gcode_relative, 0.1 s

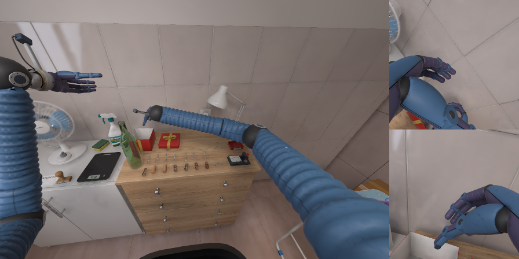R 864 224 173, 32 55 -77, 95 -15 28, 36, tips 15 14 144, 23 65 142, 6 65 142, -10 66 137. L 706 339 468, 65 -74 -17, -64 -66 39, 116, tips 15 27 139, 23 -111 142, 6 -111 142, -11 -112 137. Camera 97 -7 603, 82 -10 -56, -12 -99 1

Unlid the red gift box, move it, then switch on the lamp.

T1 G91 G1 X4.0 Y6.4 Z-7.5 A-0.1 B0.0 C-0.3 S33.2
T1 M100 (thumb) 0.4 2.6 0.0
